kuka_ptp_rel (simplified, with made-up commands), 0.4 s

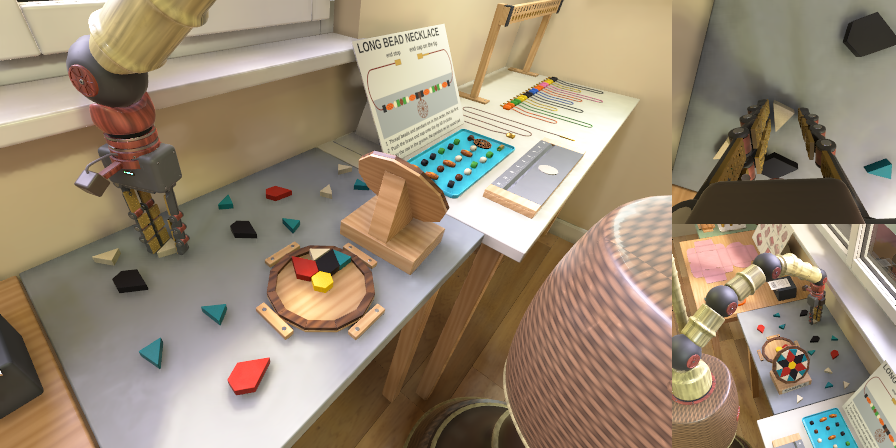R joints -51 59 12 58 0 50 90, 512 604 788, 0 1 -100, -62 -78 -1, 36. Torso joints 223. Camera 7 527 1202, 69 -33 -64, -39 -92 5

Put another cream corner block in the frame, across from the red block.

GRIP(23.0)
